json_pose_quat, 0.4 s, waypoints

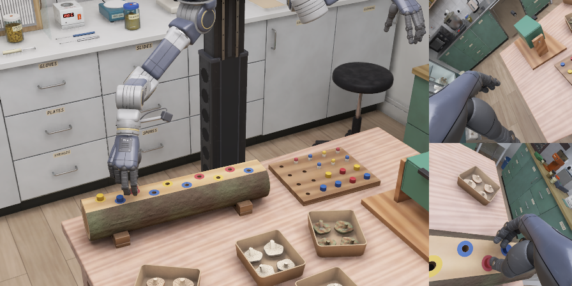R 522 -624 1000, 0 0 -100, 84 -54 0, 24, tips 15 27 125, 24 66 126, 6 65 125, -10 41 64, -21 38 58. L 459 318 1237, 0 0 -100, -100 0 0, 96, tips 15 12 123, 21 -106 124, 4 -106 125, -13 -107 122, -28 -104 102. Base. Camera 1801 -1053 1915, -76 40 -51, 47 88 -1
{"right": {"position": [0.522, -0.624, 1.000], "rotation": [0.001, 0.877, 0.480, 0.002], "gripper": 0.024, "thumb": [0.015, 0.027, 0.125], "index": [0.024, 0.066, 0.126], "middle": [0.006, 0.065, 0.125], "ring": [-0.010, 0.041, 0.064], "little": [-0.021, 0.038, 0.058]}, "left": {"position": [0.459, 0.318, 1.237], "rotation": [0.000, 0.707, -0.707, -0.002], "gripper": 0.096, "thumb": [0.015, 0.012, 0.123], "index": [0.021, -0.106, 0.124], "middle": [0.004, -0.106, 0.125], "ring": [-0.013, -0.107, 0.122], "little": [-0.028, -0.104, 0.102]}, "base": [0.000, 0.000, 0.000]}

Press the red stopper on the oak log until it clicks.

{"right": {"position": [0.521, -0.624, 0.982], "rotation": [0.001, 0.877, 0.480, 0.001], "gripper": 0.023, "thumb": [0.015, 0.028, 0.124], "ring": [-0.010, 0.041, 0.065], "little": [-0.021, 0.039, 0.059]}, "left": {"position": [0.458, 0.320, 1.237]}}
